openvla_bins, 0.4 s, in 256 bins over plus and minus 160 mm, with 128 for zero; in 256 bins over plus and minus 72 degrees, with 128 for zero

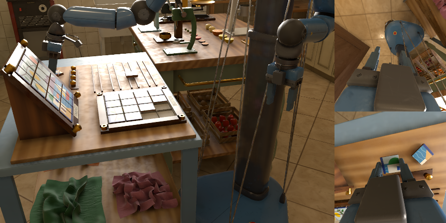R -464 -166 1301, -24 89 39, -23 -45 86, 49. L 356 -27 1019, 2 89 46, -70 -32 64, 56. Base. Camera 1399, -1 -89 -46

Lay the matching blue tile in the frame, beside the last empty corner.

204 140 100 128 128 128 123 128 128 128 128 128 128 153 128 128 128
